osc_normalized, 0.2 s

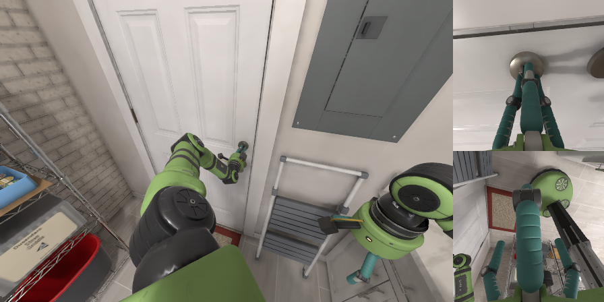R 405 81 1122, 0 0 -100, 0 -100 0, 102. L 481 680 1000, 71 71 0, 27 -27 -92, 15. Camera 88 78 1525, 35 72 -60, 90 -44 0

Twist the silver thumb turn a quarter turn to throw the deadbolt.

[0.000, 0.000, 0.000, 0.000, 0.000, 0.000, -1.00, -0.003, 0.004, -0.002, 0.202, 0.204, 0.001, 1.00]
